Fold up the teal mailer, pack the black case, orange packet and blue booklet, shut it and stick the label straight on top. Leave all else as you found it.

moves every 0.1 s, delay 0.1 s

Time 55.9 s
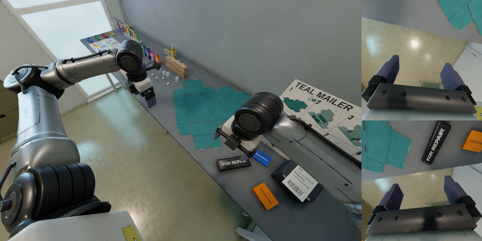C556 R538597292500600500569500427094e587563228 L457594344500600500569500427094e378564330 E547556

hold
E490498
E466494
E433488
E401482
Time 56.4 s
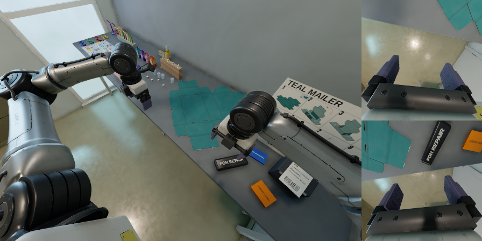C555 R533598294500600500574500433094e587563234 L449594341500600500574500433094e371564321 E543555

E380478
E374477
E384479
E411483
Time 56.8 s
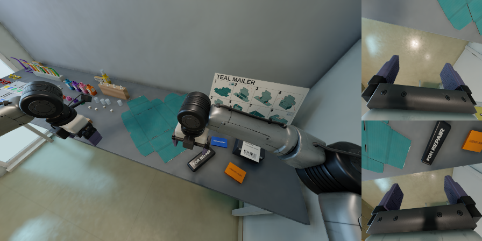C549 R495600303500600500598500482094e572565281 L398596298500600500598500482094e343566239 E511549

E446490
hold
hold
hold
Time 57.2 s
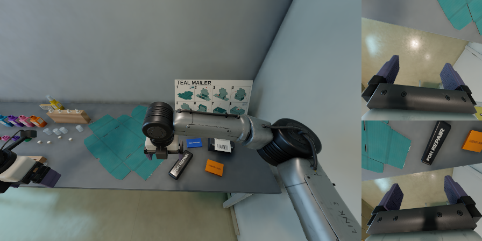C547 R481600301500600500600500500094e562566294 L388597278500600500600500500094e344567211 E500547

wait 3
B500500501
B500500509
B500500523
B500500539
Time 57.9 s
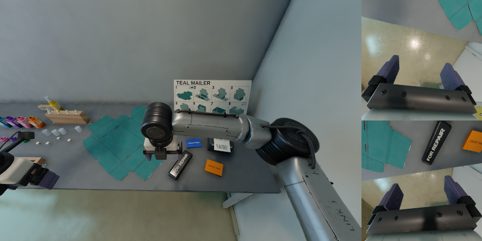C547 R481600301500600500600500501094e560566295 L388597278500600500600500501094e344567208 E500547

B500500553
B500500563
B500500569
B500500571
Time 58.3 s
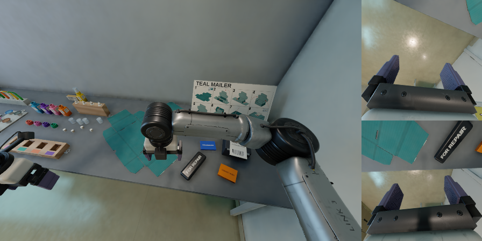C547 R481600301500600500600500501094e559566296 L387597278500600501600500501094e344567206 E500547

B500500570
B500500565
B500500556
B500500544
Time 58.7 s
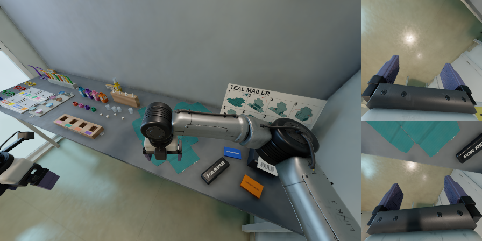C547 R481600301500600500600500501094e562566294 L387597278500600501600500501094e344567210 E500547

B500500530
B500500515
hold
hold
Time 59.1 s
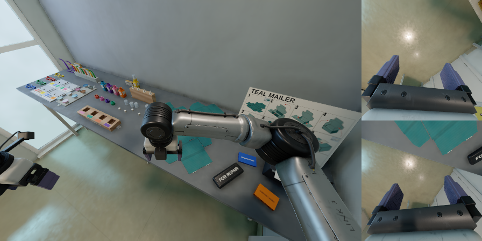C547 R481600301500600500600500501094e562566294 L387597278500600501600500501094e344567210 E500547

hold
hold
hold
R505512521502495500460 L506505507503511501476
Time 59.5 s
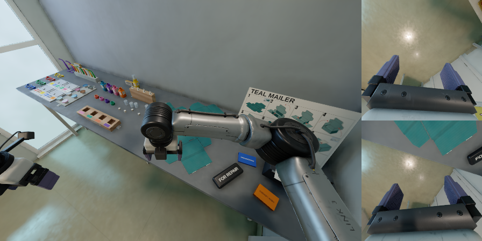C547 R481600301500600500600500501094e562566294 L387597278500600500600500501094e344567210 E500547

R510524543503491501460 L512510514505522501500
R513529553504490501460 L515511517506527501500
R512528553504489501500 L515511517507527501500
R511529552505489501500 L514511517507527502500
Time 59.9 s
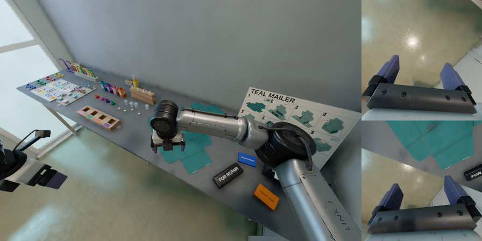C547 R485610318499600504599501513090e564572294 L392600283500600508595503470085e345565215 E500547

R511529551505489501460e497511500 L514511516507526502500
R512528551505489501460e494511500 L514511516506526501500
R512527552505489501460e490512500 L515511517506526501500
R511529552505489501460e486513499 L514511517507526501500
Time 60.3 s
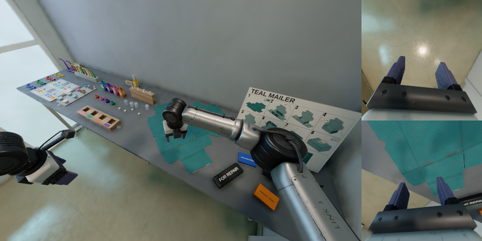C547 R490622340496599509596501529055e561578294 L398606291502599517576509436070e346565220 E500547

R511529551505489501460e479513500 L514510516507526501500
R510529545504490501460 L514510515506526501500
R507531537504492501500 L515511516506527502500
R504531522503495501500 L515511516507527502500e505497514
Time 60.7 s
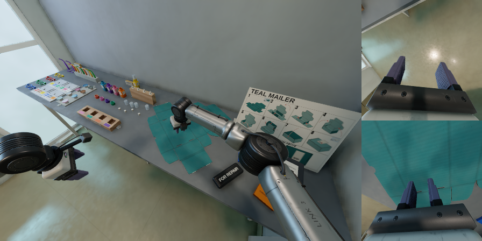C547 R494635361493599514590500544019e550584293 L405610298508597524545518412070e347564226 E500547

R501530508 L515511515507526501500
R499524500 L515510515507526501500
R498516497 L515511515506526501500
R496508491 L515511516506526501500
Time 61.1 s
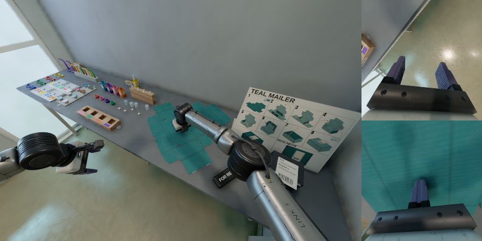C547 R495645364492598515589500546000e547589292 L411615304517594529507528404070e349564232 E500547

R492508483 L515511515507527501500
R488509475 L515511513507527502500
R486509472 L515512510506526502500e509499519
R486509472 L514511511506526501500e509499518
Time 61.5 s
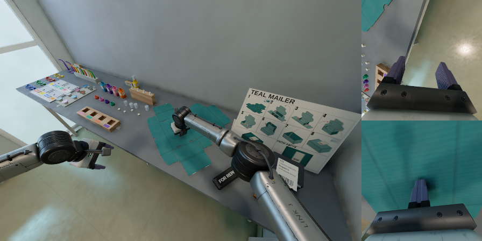C547 R492646359492598517589499546000e552590292 L418620312526592529469537412070e352564239 E500547

R486509472e508502500 L514511512506527501500e508501517
R486509472 L514512511506527502500
R487509473 L514512511507526502500
R490509479 L514512511507526502500
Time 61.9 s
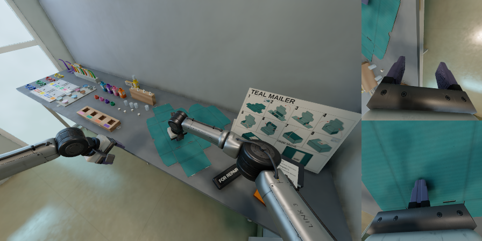C547 R488645350492598517589499546000e556589292 L425624318535590525437543435070e356566247 E500547

L513510510506525501500
L508506505503516501500
L502503500
hold
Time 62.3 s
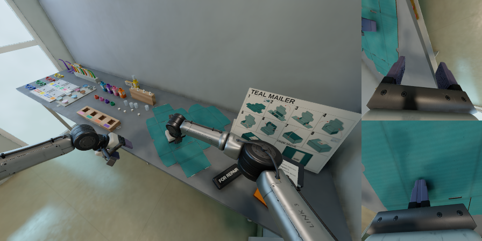C547 R487646348492598516589499546000e556589292 L430628323540589521421545459070e359568252 E500547

hold
L499501496
hold
L499501496
L498501494
L498502494
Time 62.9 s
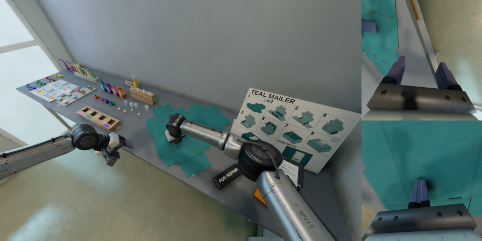C547 R487646348492598516589499546000e556589292 L429628322540589521421545459070e359568251 E500547

hold
hold
hold
R499499498498500500500
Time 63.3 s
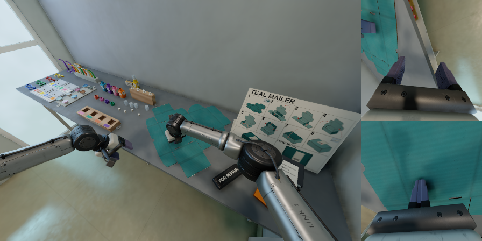C547 R487646348492598516589499546000e556589292 L429628322540589521421545459070e359568251 E500547

R503491503497500500500
R511491512493501497500
R518497519489501495500
R516503517489500496500 L500499502
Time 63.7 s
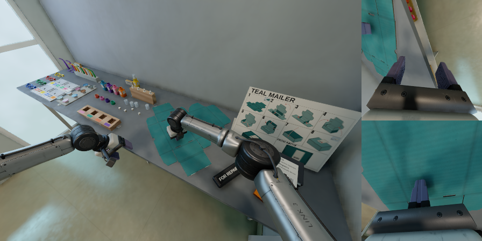C547 R491643352497600506589500546000e551587293 L429628321540589521421545459070e359567252 E500547

R510507510492500497500
R505512502
R501513499
R500511498
